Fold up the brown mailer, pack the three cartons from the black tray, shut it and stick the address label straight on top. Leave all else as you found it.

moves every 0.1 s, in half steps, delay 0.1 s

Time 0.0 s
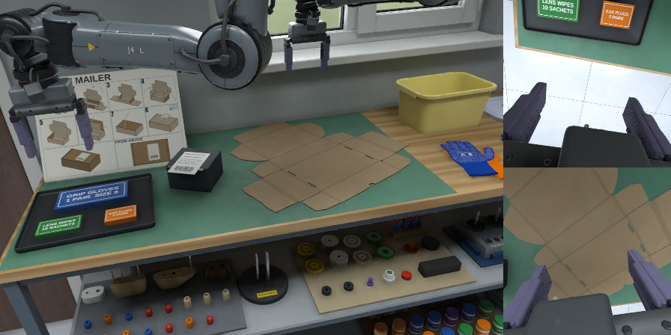C530 R531583532500600500598500521094e589520463 L402582419500600500598500521094e490535400

hold
L499500502
L494496506498500503500
L487490513498502508500
L481484521496502514500
L475478534498504520500
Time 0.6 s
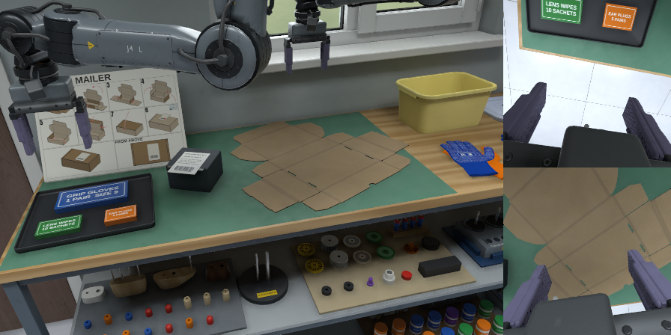C530 R531583532500600500598500521094e589520463 L400581420497600499598503520094e489535399

L473472546497506524500
L475468562499508530500
L482466578502510532500
L493464594507512532500
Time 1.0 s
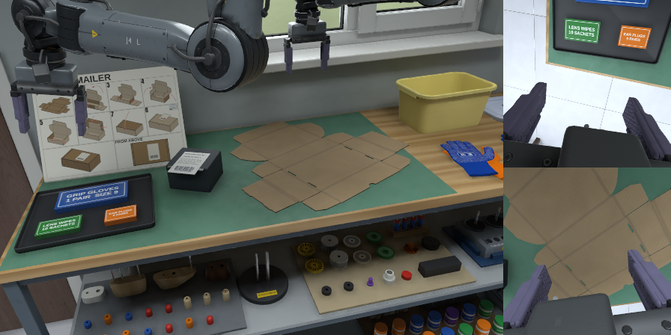C530 R531583532500600500598500521094e589520463 L394575430478598497596522516094e487535394

L512464609514516531500
L535470621520520528500e498494464
L567478630525524524500
L598484632529528517500e495490458
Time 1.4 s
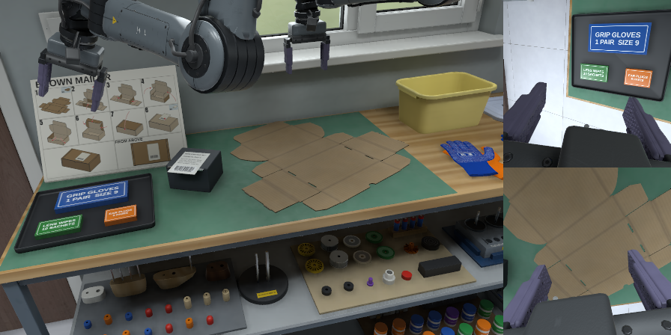C530 R531583533500600500598500521094e589520463 L397568454456589510590543508094e485534386

L633496632532530505500e498492464
L668514625530536492500e498494476
L695536615520542482500e499500497
L712554602509546477500e499506521
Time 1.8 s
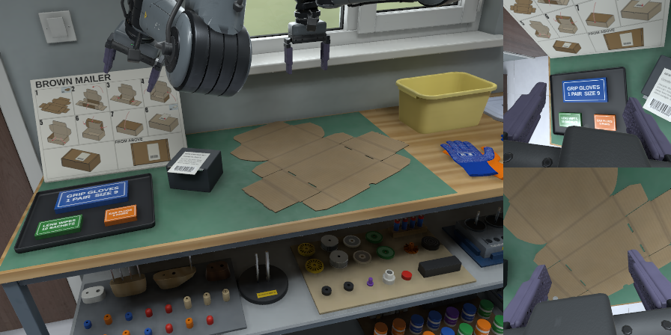C530 R531583532500600500598500521094e589520463 L426567483458582539588547498094e482531377

L716558579503546476500e501508531
L714554550498546476500e499506530
L708552521495546476500e500504528
L698548496493542477500e499504525
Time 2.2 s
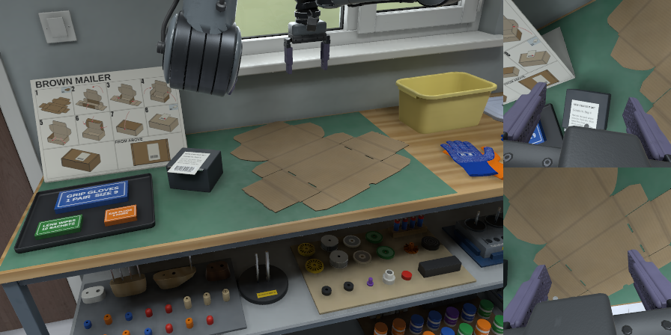C530 R531583532500600500598500521094e589520463 L473579500488585551589532468094e479532382

L681546472489538479500e498504522
L660542457488536481500e497502521
L637536449487532483500e496502519
L614532444487528487500e497502517
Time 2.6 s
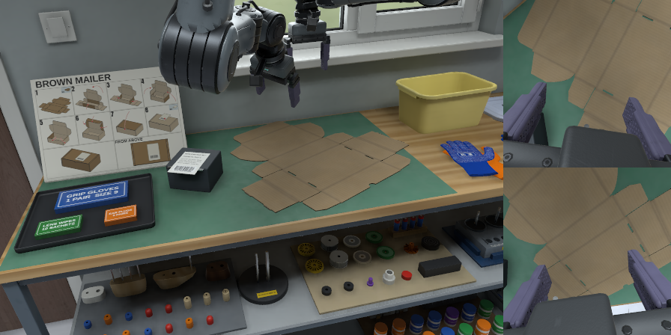C530 R531583532500600500598500521094e589520463 L513589495515589544580515442094e478532387

L592528443487524490500e497502512
L572522449491520492500e497500510
L550518458491516495500e498500508
L533512471493510496500e500500507
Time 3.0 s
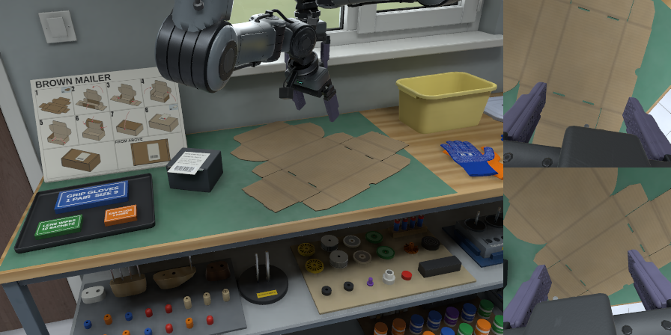C530 R531583532500600500598500521094e589520463 L535595483529590532568504427094e477532389

L518504485497506498500e501500503
L506500494e501500503
hold
hold
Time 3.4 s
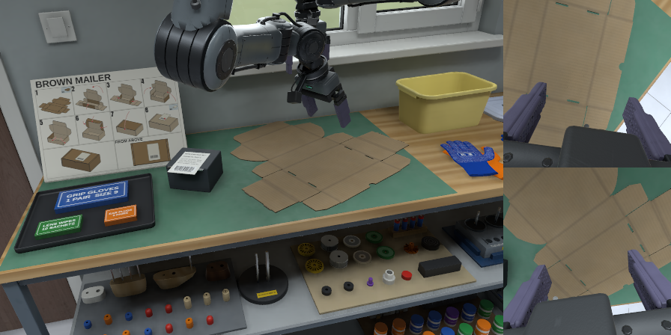C530 R531583532500600500598500521094e589520463 L540597478532591527565500424094e477532390

hold
R503502499
R509506493498498503500
R519512488497496505500
R530518485496494507500
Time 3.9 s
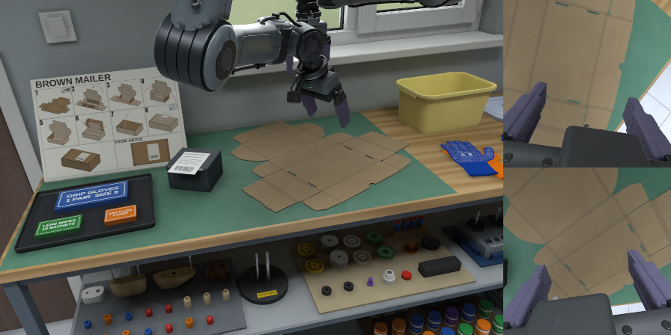C530 R532583532499600499598501522094e590521462 L539597479532591528565500424094e477532390

R542524481495492509500e527524474
R554526476494492510500e534526467
R568524471497488510500e534528455
R575522463499480509500e533528445
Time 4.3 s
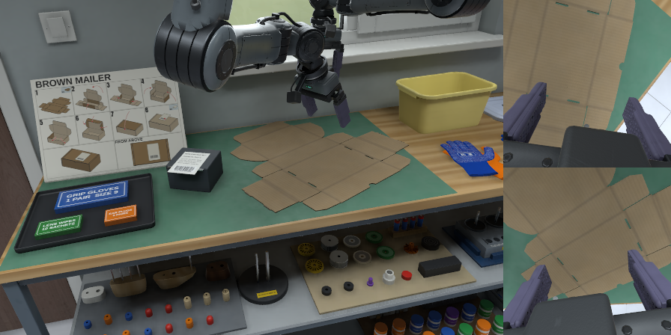C530 R541588528493600496596508527094e595526456 L540597479532591527565500424094e477532390

R588520457500476507500e533528440
R604518454502476504500e532524438
R615518452504478500500e532520438
R621518448506478497500e532516438
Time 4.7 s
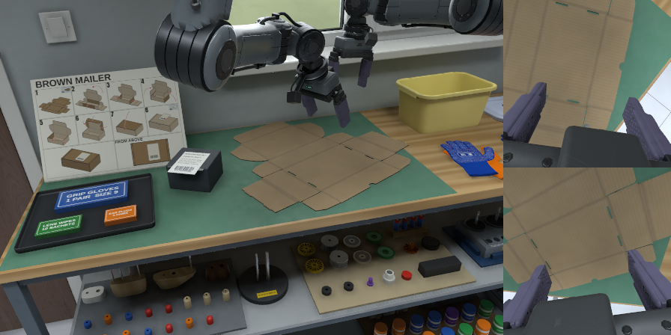C530 R561592518488599495590513543094e603532442 L539597478532591527565500424094e477532390

R622516447506478494500e531512439
R615512447503480490500e528508445
R604508450504484489500e523504453
R588504457504486489500e520504463
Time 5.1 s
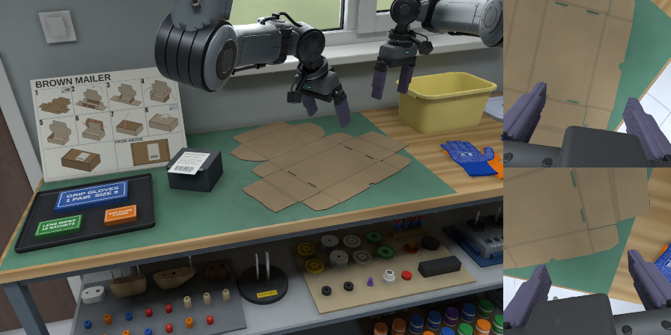C530 R587596507493600498582507557094e610535429 L540597478532591527565500424094e477532390

R570502465502488489500e513500470
R545500475500492493500e507498481
R521500489
hold
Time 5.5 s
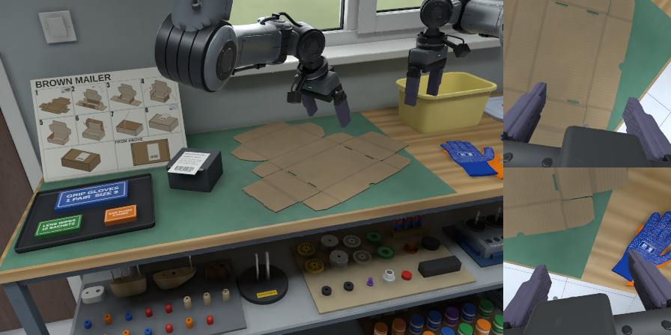C530 R603596499500600500576500564094e614536421 L540597478532591527565500424094e477532390

hold
hold
R500500500
B504500499
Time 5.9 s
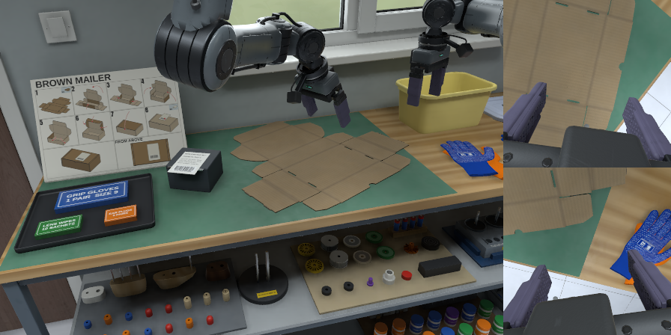C530 R604596498500600500576500565094e614536421 L540597478532591527565500424094e477532390

B515500494
B530499488
B539499485
B538499486
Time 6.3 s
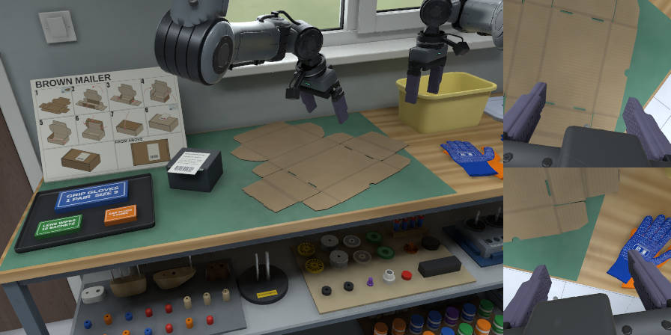C530 R604596506500600500578500563094e613536427 L540597487533591527563500422094e475532398

B527499490
L501502494498500499500
hold
hold
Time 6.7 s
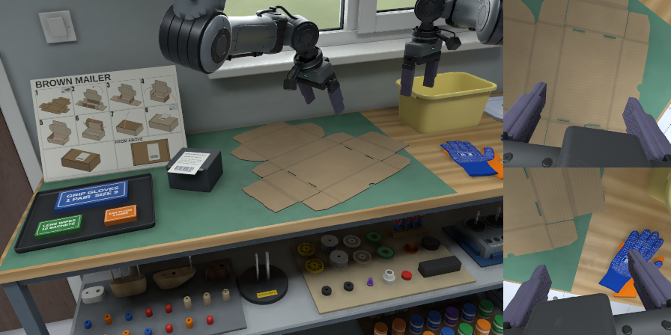C530 R605596515500600500580500561094e611536437 L540597498534591526561500421094e473532413

hold
hold
hold
hold
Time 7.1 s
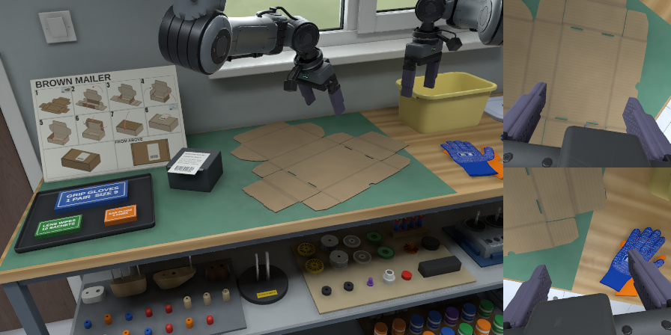C530 R605596514500600500579500561094e611536437 L540597497534591526561500421094e474532412

R500506500e500506500 L500506500
R500520500e500520500 L500520500e500520500
R500534500e500534500 L500534500e500534500
R500546500e513542500 L500546500e499540502
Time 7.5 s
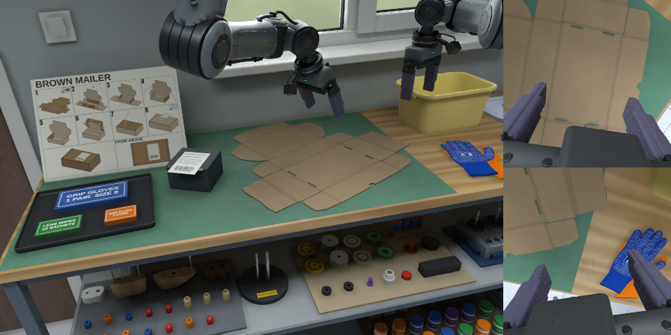C530 R605599514500600500579500561094e612538437 L540600497533591526561500421094e473534412

R500552500e524542501 L500552500e499540502
R501548498e515542501 L500546500e500540500
R500542500e500540500 L500540500e500540500
R497538501e494540499 L500538500e500540500
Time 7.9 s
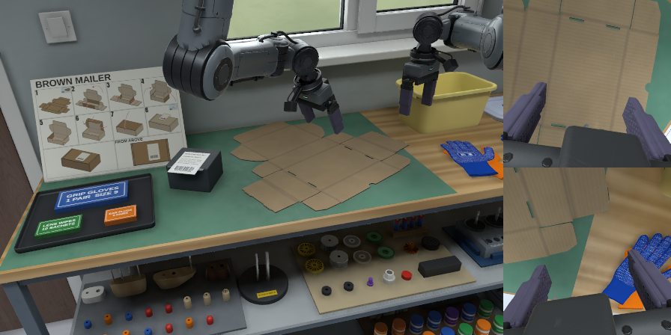C530 R606610514500600500579500561094e616547437 L540611497534591526561500421094e473543412

R498538499e496540500 L500538500e500540500
R500530500e480538499 L500530500e501540498
R500516500e471528498 L501516498e501530498
L500504500
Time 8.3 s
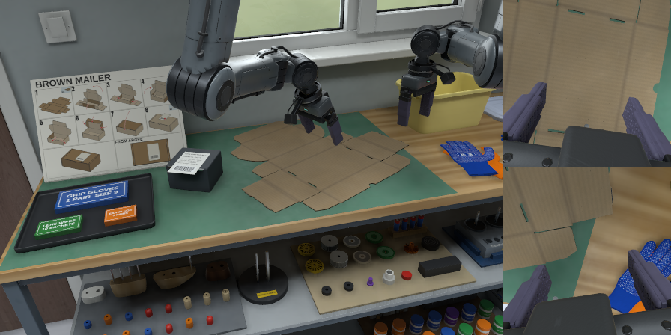C530 R605617514500600500579500561094e613556437 L540618497534591526561500421094e473552412

hold
hold
hold
R500520500500500500460 L504526502
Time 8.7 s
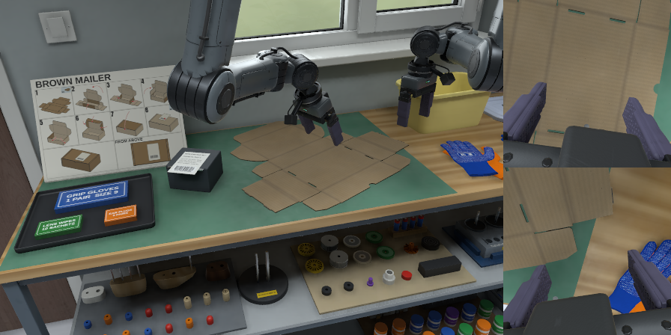C530 R605617514500600500579500561094e611557437 L540618497534591526561500421094e473554412

R500540500500500500460e589502499 L510550507
R504554497500500500460e608496505 L514566507
R498564495e605490515 L512574507
R497566496501500503460 L506570506502500501500
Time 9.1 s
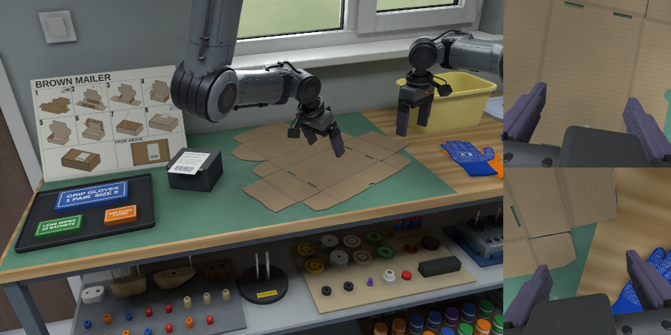C530 R605627514500600500579500561083e627557438 L542630499534591525561500421094e474554415

R499564497501500503460 L503558504
R497558496500500500460 L500540500
R496548498500500500460 L498526499
R496532498502500501467 L498518499
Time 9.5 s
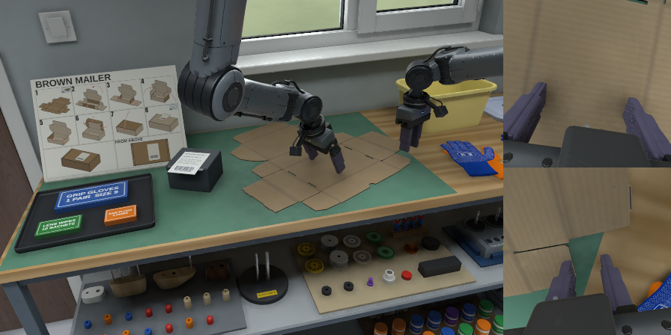C530 R605640513500600499580500561025e641555442 L543641499533591526561500421094e477555419

R498518499 L500512500
R501508498 L500512500
hold
hold
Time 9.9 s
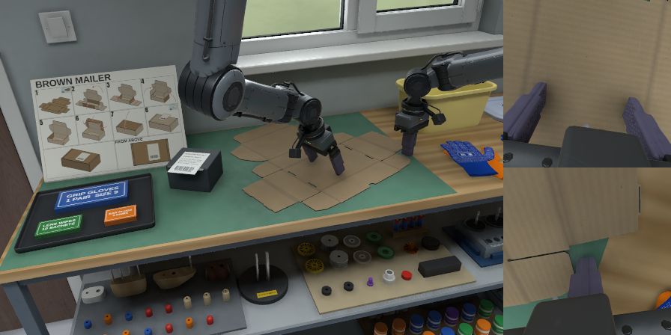C530 R604644513500600500580500560000e643554444 L543642499534591526561500420094e477555419

R496502495 L500510500
R492504489 L500508500
R494504481500504500500 L500508500500504500500
R502502474500510500500 L500508500500512500500
R505500460500518500500 L503508499500518500500
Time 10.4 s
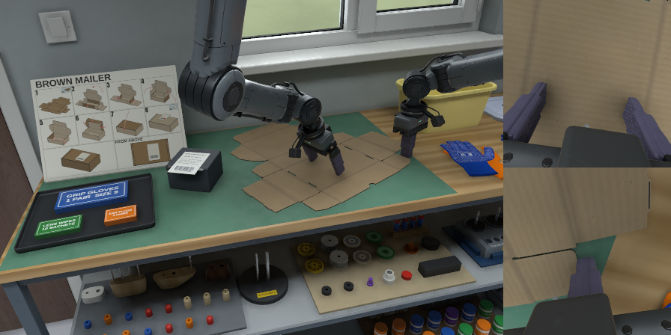C530 R603644511500600500580500559000e643554443 L543642499534591525560500420094e477555420

R507500447500522500500 L504508497500522500500
R507502440497526501500 L504508497500526500500
R503500438497528501500 L503508499500528500500
R499500438500528500500 L504508500500530500500
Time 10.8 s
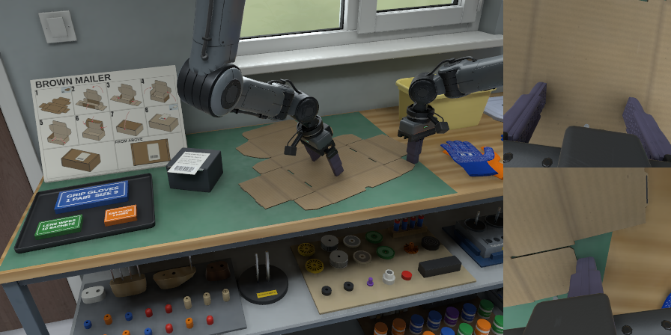C530 R605644500500600500589500546000e645553432 L544642499537591520546500411094e476555424

R497502437500526500500 L505508498502528501500
R495500441499526502500 L506508497502526501500
R494500447499524502500 L504508497500524500500
R489502456498518499500 L500508500500518500500
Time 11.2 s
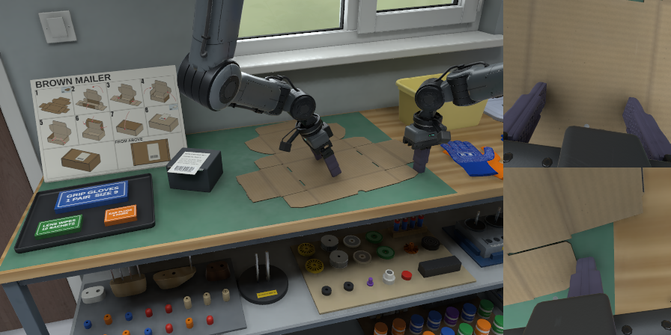C530 R604644488500600500597500526000e648550421 L544642498540591511526500404094e475554430

R493500471498512499500 L504508497500512500500
R500500487 L504510497500508500500
R506500494 L504512497
R506498501
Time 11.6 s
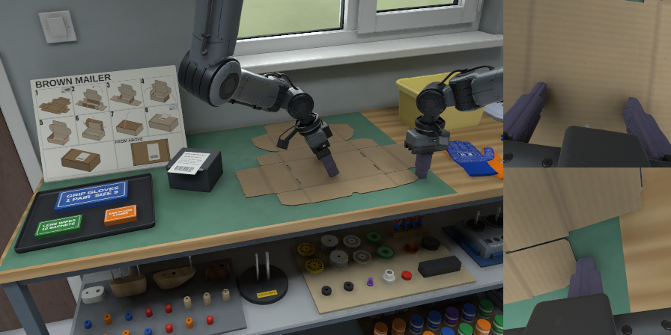C530 R603644481500600500599500517000e649548417 L544642499541591507517500401094e475554434

hold
hold
hold
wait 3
R504500500
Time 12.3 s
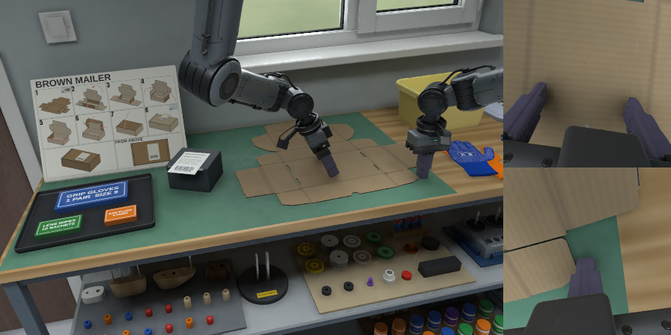C530 R604644481500600500599500517000e649548416 L544642499541591507517500401094e475554434

hold
hold
hold
R496502516500492500500
R489502530500484500500
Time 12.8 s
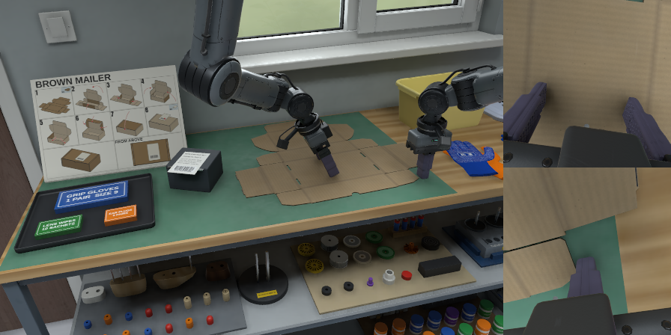C530 R604644481500600500599500517000e649548416 L544642499541591507517500401094e475554434

R488500523500488500500
R489500503500494500500
hold
R496498498
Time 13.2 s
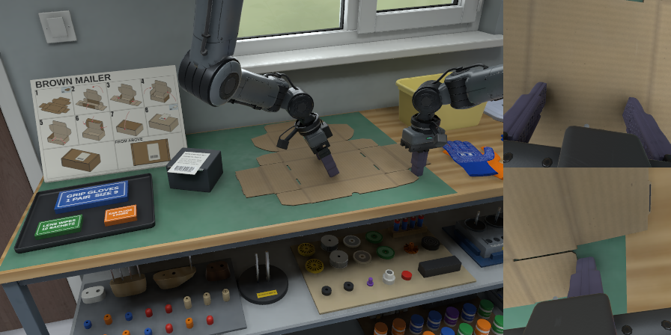C530 R602644485500600500597500525000e648550420 L544642499541591507517500401094e475554434

R495490497
R495482497
R491474495
R487466495
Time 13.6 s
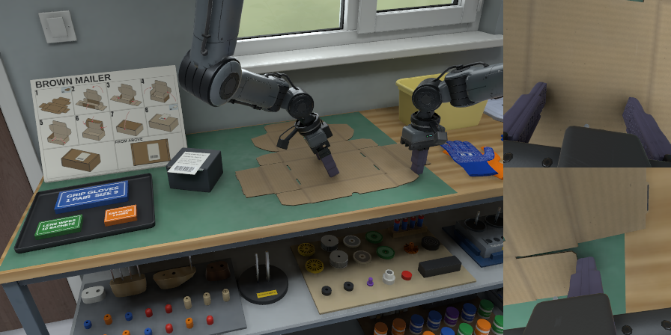C530 R602642485501600500597500525000e648550420 L544642499541591507517500401094e475554434

R481464492
R481468492
R501494498
R525524504
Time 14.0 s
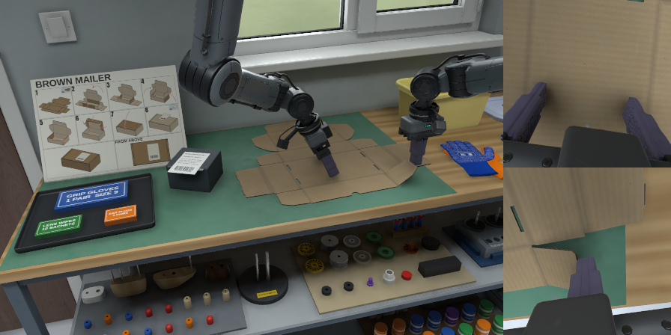C530 R599635485501600500597499525000e646549416 L544642499541591507517500401094e475554434

R528542506
R516548504
R498528499
R486500497
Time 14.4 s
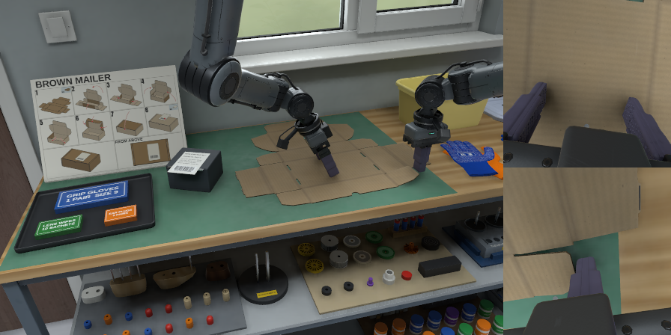C530 R603643486500600499597500525000e647550419 L544642499541591507517500401094e475554434

R483478493
R483464493
R473458490
R463460489
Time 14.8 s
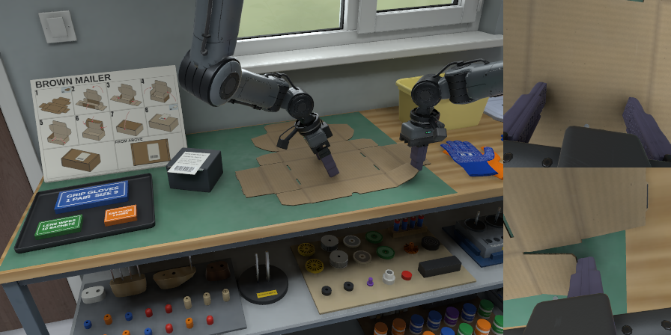C530 R600639485500600500597500525000e647550418 L544642499541591507517500401094e475554434

R451468485
R443476484500500504500
R433490481499500511500
R439500483497500514500
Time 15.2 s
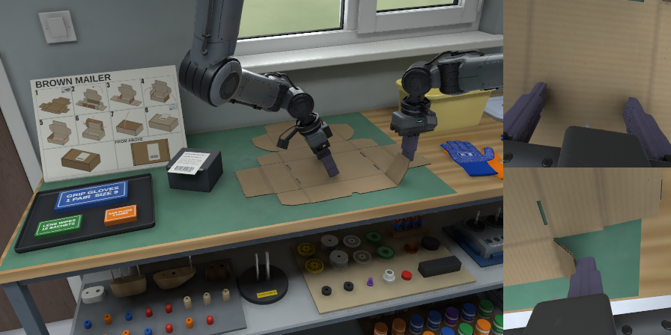C530 R591631483500600500597500525000e644550416 L544642499541591507517500401094e475554434

R443510484494500520500
R449520485493500521500e450506483
R457530487493500521500e459506492
R466536491496500520500
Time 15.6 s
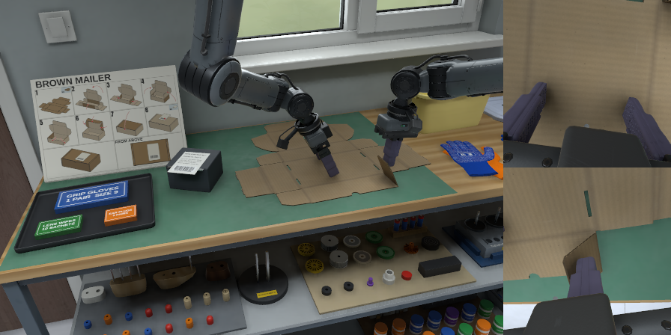C530 R578633479486599496596514525000e635551413 L544642499541591507517500401094e475554434

R474538493497500514500
R484536496498500508500
R492522498
R503500499
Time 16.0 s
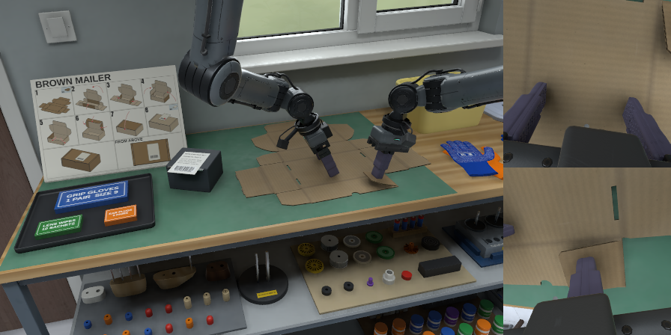C530 R572641478475597494594526524000e630553414 L544642499541591507517500401094e475554434

R516464504500500496500
R534432509502500492500
R556414518503500490500
R577414529501500489500
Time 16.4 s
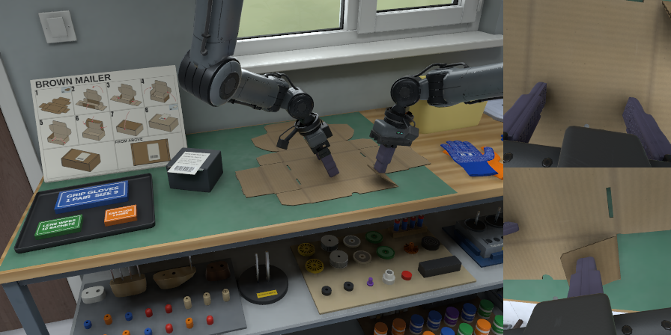C530 R575634479478597494594523524000e630552411 L544642499541591507517500401094e475554434

R594448550502500488500
R601488569503500486500
R602510585503500486500
R595526591503500486500
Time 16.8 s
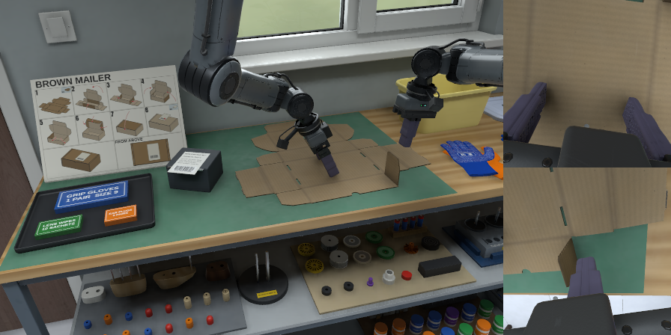C530 R594623489486599497596515525000e614552410 L544642499541591507517500401094e475554434

R581546590503500486500
R570562587502500488500
R551570570504500488500
R533568554503500490500
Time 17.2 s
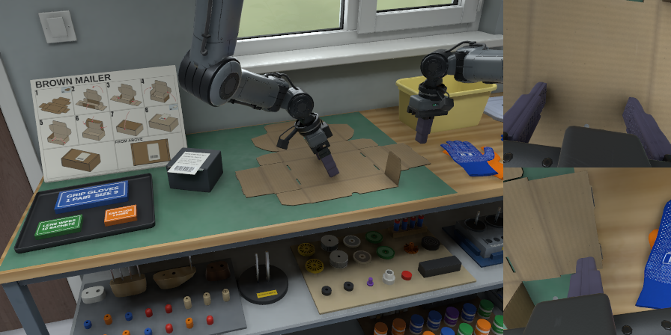C530 R611633509495600498597505525000e628556429 L544642499541591507517500401094e475554434

R516550526
R501528507
R491514495
R485506494503500499500
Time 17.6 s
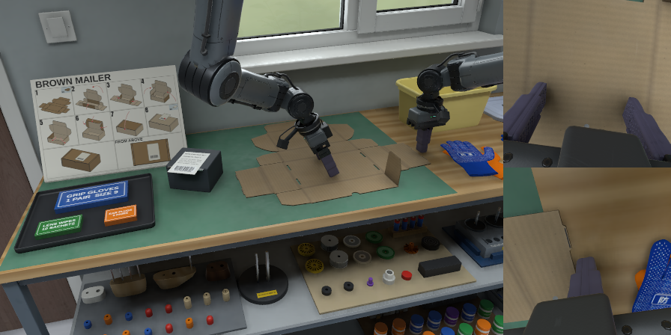C530 R616644516499600499597501525000e637555439 L544642499541591507517500401094e475554434

R488500496
hold
R496490495
R495480497
